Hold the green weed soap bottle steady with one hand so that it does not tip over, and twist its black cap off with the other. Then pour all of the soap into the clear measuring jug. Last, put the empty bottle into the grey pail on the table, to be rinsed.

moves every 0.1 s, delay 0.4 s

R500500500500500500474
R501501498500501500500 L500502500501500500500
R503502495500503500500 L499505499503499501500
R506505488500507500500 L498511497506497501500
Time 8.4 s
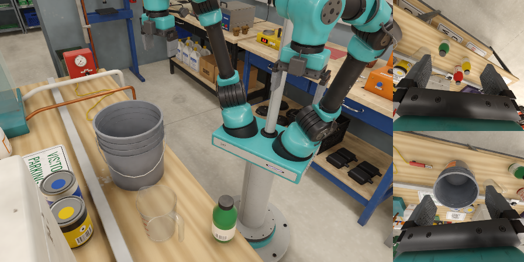C537 R472584466500600501580500440094 L561584396500600500580500440094

R509508482500511500500 L497517496510496501500
R513511476500514500500 L496522495513494502500
R515513473500517500500 L496525495514493503500
R516514470500518500500 L495528494515492503500
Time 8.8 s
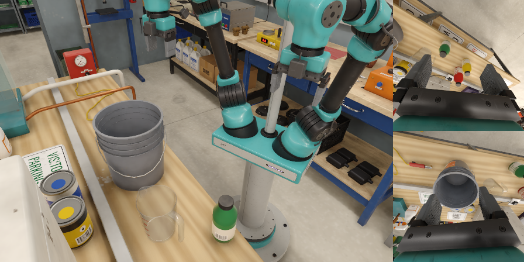C537 R473585464500600501578500437069 L561586396499600503580503441094

R516513470500518500500 L494528493516491502500
R517513469499519500500 L495527493516491503500
R516513470499519500500 L495527493515490503500
R516513470500518500500 L495527493515490503500
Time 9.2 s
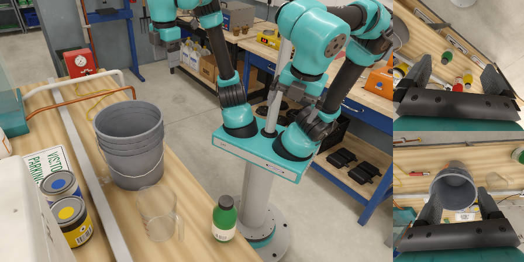C537 R479590454500600501561501421068 L559596394494597522585516450094

R516514470500518500500 L494528493515490503500
R516514470499518500500 L494527493514489503500
R516513470499518499500 L494526493513489502500
R516514469500519499500 L494527492514489502500
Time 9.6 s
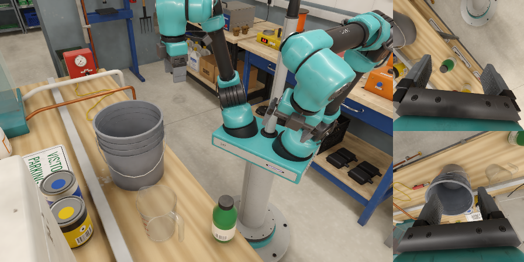C537 R486595441500600500537500407068 L557608391486589543590529469094

R516514470500519500500 L494527492514489502500
R516513470500518500500 L495527491513488502500
R516513471500518500500 L495526491513488502500
R516514470500518500500 L494526491513488502500
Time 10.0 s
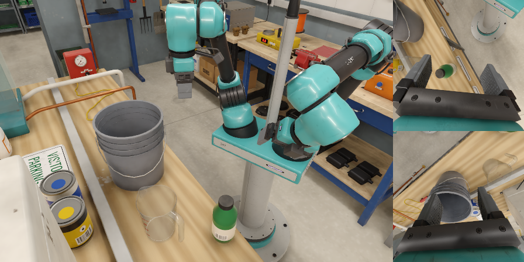C537 R494602426500600500506500400068 L554621388473576559592538494094

R516513470499518500500 L493527492513487502500
R516513470499518500500 L494526491512487502500
R516513471500518500500 L494526491512487502500
R516514470500518500500 L494527490512487502500
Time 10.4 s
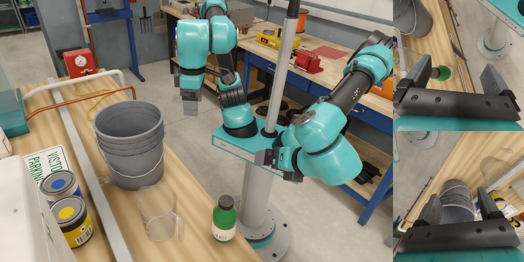C537 R501608413500600501478501402068 L551633384459562567590539518094

R516514470500518500500 L494527490513487502500
R516514470500518500500 L494526491512487501500
R516513470499518500500 L495527490512487501500
R517513470499519500500 L495527490512487501500
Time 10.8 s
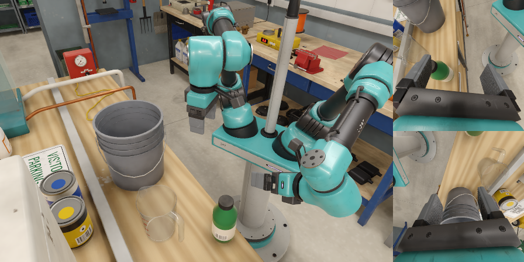C537 R507613401500600500455500410068 L549643380446549568584537540094

R516514470500519500500 L494527490512487501500
R515513472500517500500 L494527490512486501500
R513512475500515500500 L494528488512486501500
R511509481500511500500 L494527489512486501500
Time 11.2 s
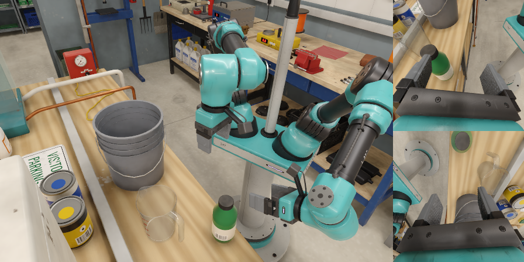C537 R514619388500600500433500426068 L546655376432535564573528562094

R507506487500507500500 L495527489512487500500
R504502494499504500500 L495525490511487500500
L496523491509489500500
L497517493507491500500
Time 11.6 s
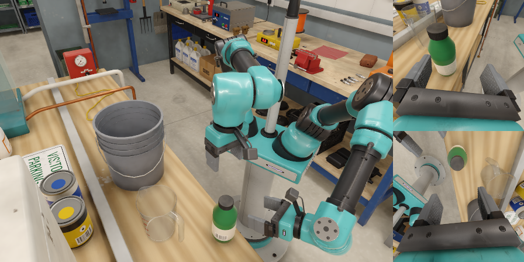C537 R521625377500600500416500445068 L543667371419523554558516579094

L498511495505494500500
L499505498
L500502499501499500500
hold
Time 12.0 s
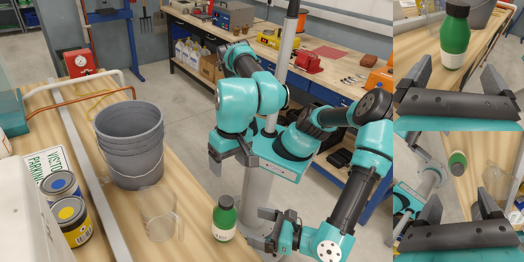C537 R522626374500600500414500449068 L541678367410515541542502591094

L500500500
hold
R500502499 L496500501
R500506499 L490500504
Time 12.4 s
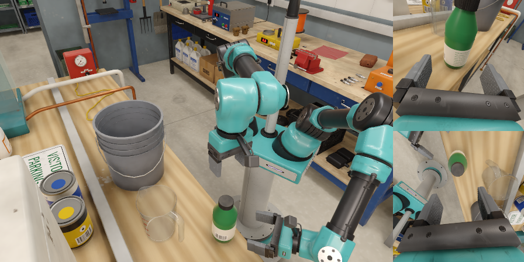C537 R522626375500600500414500449068 L541680366409514539539499592094

R499513500 L481501508
R500519500 L472502512
R500526500 L467503514
R500531500 L468504514
R499530500 L473503512
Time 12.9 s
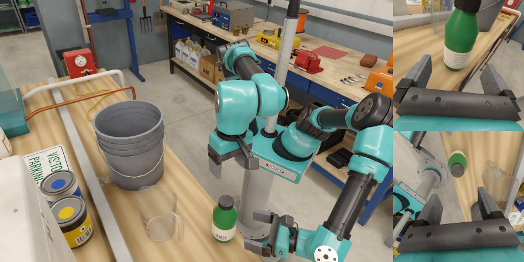C537 R522628374500600500414500449068 L538680367409514539539500592094

R500527500 L478503509
R500521500 L483502507
R500513500 L490502504
R500507500 L495501502
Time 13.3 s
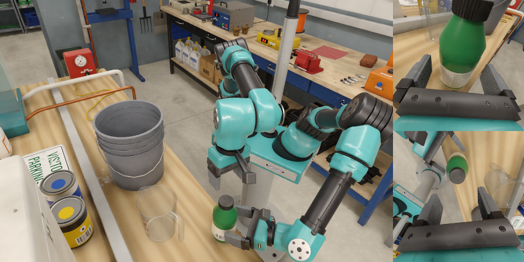C537 R522641374500600500414500449068 L523681374409514539540500592094

hold
hold
L500500500500500501460
L500500500500500501460
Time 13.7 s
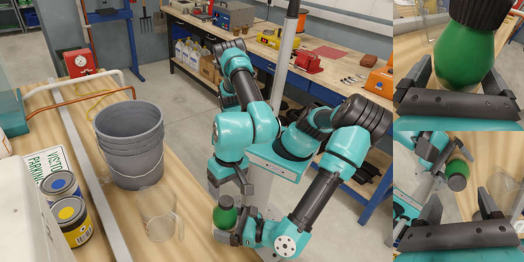C537 R522647374500600500414500449068 L518682376409514539540499592094

L500500500500500500460
L500500500500500500460
L500500500500500500460
L500500500500500500490
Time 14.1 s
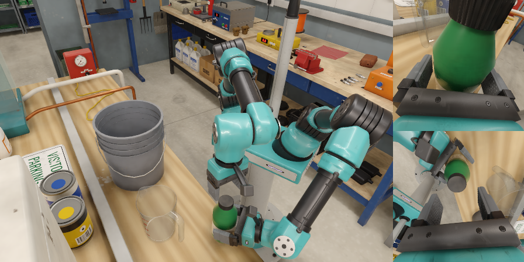C537 R522648374500600500414500449068 L518682376409514539539500592087

L500500500500500500490
L500500500500500500490
hold
hold
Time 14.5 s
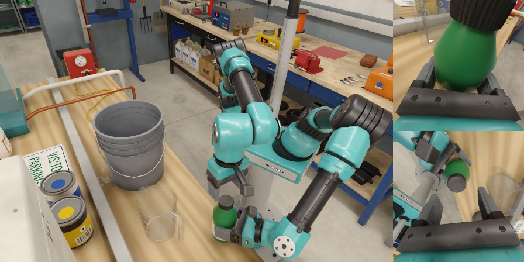C537 R522648374500600500414500449068 L518682376409514539539500592071

hold
hold
R502507499500500500489
R504515498
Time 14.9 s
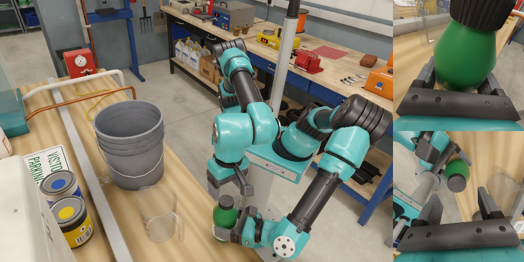C537 R522648374500600500414500449068 L518682376409514539539500592071

R504522498
R503525498
R502521499
R501514500
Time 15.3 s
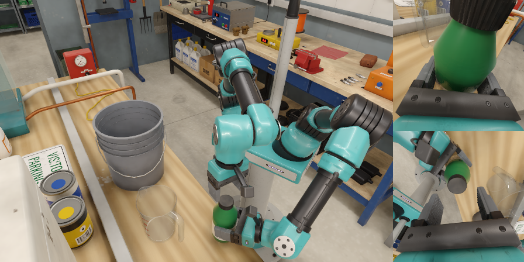C537 R523650374500600500414500449062 L518682376409514539539500592071

R500506500
hold
hold
R500500500500500500460
